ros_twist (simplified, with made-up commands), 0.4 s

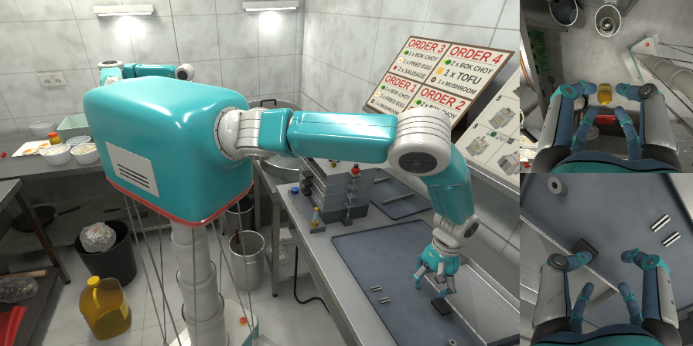R 234 -694 79, 0 -1 -100, 65 76 -1, 58, tips 0 -36 123, 36 0 123, 0 36 123, -36 0 123. L 359 324 275, 0 0 -100, 24 -97 0, 40, tips 0 26 123, 26 0 123, 0 -27 123, -27 0 123. Base. Camera -446 -636 746, 69 51 -52, 58 -81 -2

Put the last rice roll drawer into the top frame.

right_twist: {linear: {x: -0.014, y: -0.087, z: -0.048}, angular: {x: 0.01, y: 0.01, z: -0.01}}
right_gripper: {position: 0.058}
right_thumb: {thumb_x: 0.000, thumb_y: 0.000, thumb_z: 0.000}
right_index: {index_x: 0.000, index_y: 0.000, index_z: 0.000}
right_middle: {middle_x: 0.000, middle_y: 0.000, middle_z: 0.000}
right_ring: {ring_x: 0.000, ring_y: 0.000, ring_z: 0.000}
left_twist: {linear: {x: 0.000, y: 0.000, z: 0.000}, angular: {x: 0.00, y: 0.00, z: 0.00}}
left_gripper: {position: 0.040}
left_thumb: {thumb_x: 0.000, thumb_y: 0.000, thumb_z: 0.000}
left_index: {index_x: 0.000, index_y: 0.000, index_z: 0.000}
left_middle: {middle_x: 0.000, middle_y: 0.000, middle_z: 0.000}
left_ring: {ring_x: 0.000, ring_y: 0.000, ring_z: 0.000}
cmd_vel: {linear: {x: 0.000, y: 0.000}, angular: {z: 0.000}}
